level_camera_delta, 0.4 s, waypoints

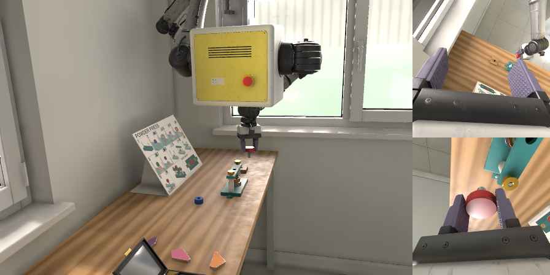R 171 461 1577, 0 100 0, -98 0 -17, 43. L -56 4 1904, 82 57 1, 2 0 -100, 94. Base. Camera 620, -1 25 97, 100 4 0

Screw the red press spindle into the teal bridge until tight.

R467491469499414500490 L500500500 B500500500
